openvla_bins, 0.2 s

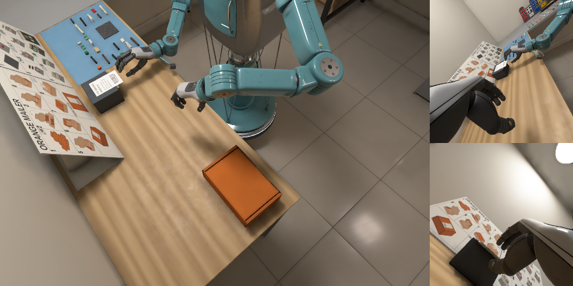R -357 -285 1073, -71 68 18, -38 -17 -91, 33, tips 15 23 124, 21 71 126, 4 70 126. L -76 -120 870, -3 42 91, 94 33 -12, 42, tips 15 -19 124, 21 -75 125, 4 -75 125. Base. Camera 892, -6 -44 -89

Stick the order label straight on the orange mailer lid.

117 136 126 128 128 128 89 128 128 128 128 128 128 128 128 128 128 128 128 128 128 128 110 128 128 128 128 128 128 128 128 128 128 128 128
